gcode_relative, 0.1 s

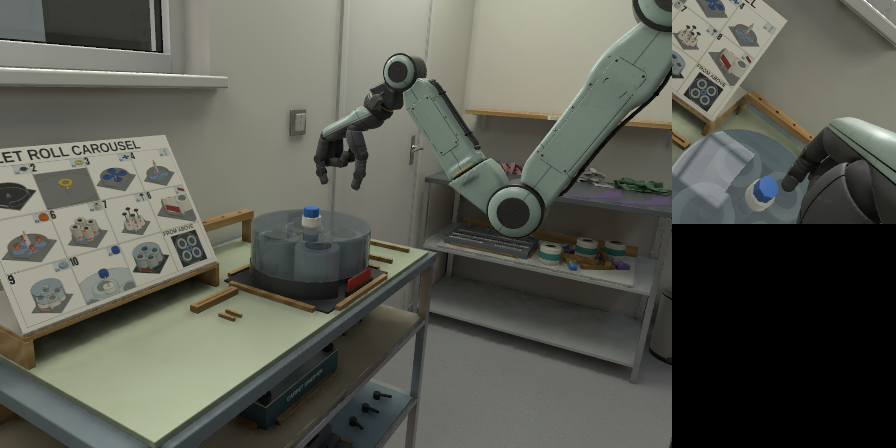R 632 67 1129, 1 1 -100, 100 5 1, 38, tips 19 17 149, 20 95 150, 8 52 89, -13 48 80. Base. Camera 23 988 1342, 53 -80 -27, -82 -56 5

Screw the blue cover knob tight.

M2
